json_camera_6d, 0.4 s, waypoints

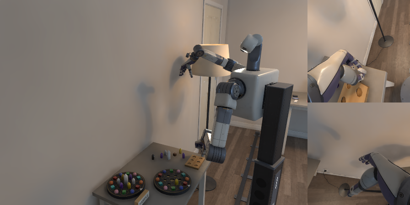R 258 -218 1738, 2 95 30, -66 -21 72, 96, tips 15 -12 123, 21 106 124, 4 106 125, -13 107 122, -28 104 102. L 369 375 1637, 2 96 29, 22 28 -93, 6, tips 15 -30 124, 16 -60 125, 6 -44 73, -10 -40 65, -22 -39 59. Camera 886, -2 -95 -30
{"right": {"position": [0.258, -0.218, 1.738], "rotation": [-0.754, 0.211, -0.623, -0.657, -0.210, 0.724], "gripper": 0.096, "thumb": [0.015, -0.012, 0.123], "index": [0.021, 0.106, 0.124], "middle": [0.004, 0.106, 0.125], "ring": [-0.013, 0.107, 0.122], "little": [-0.028, 0.104, 0.102]}, "left": {"position": [0.369, 0.375, 1.637], "rotation": [0.976, -0.084, 0.203, 0.219, 0.282, -0.934], "gripper": 0.006, "thumb": [0.015, -0.030, 0.124], "index": [0.016, -0.060, 0.125], "middle": [0.006, -0.044, 0.073], "ring": [-0.010, -0.040, 0.065], "little": [-0.022, -0.039, 0.059]}}

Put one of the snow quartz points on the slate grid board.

{"right": {"position": [0.258, -0.218, 1.738], "rotation": [-0.754, 0.211, -0.622, -0.656, -0.210, 0.725], "gripper": 0.096, "thumb": [0.015, -0.012, 0.123], "index": [0.021, 0.106, 0.124], "middle": [0.004, 0.106, 0.125], "ring": [-0.013, 0.107, 0.122], "little": [-0.028, 0.104, 0.102]}, "left": {"position": [0.369, 0.370, 1.635], "rotation": [0.975, -0.084, 0.204, 0.219, 0.282, -0.934], "gripper": 0.000, "thumb": [0.016, -0.045, 0.120], "index": [0.018, -0.046, 0.120], "middle": [0.006, -0.044, 0.068], "ring": [-0.010, -0.040, 0.061], "little": [-0.020, -0.040, 0.055]}}
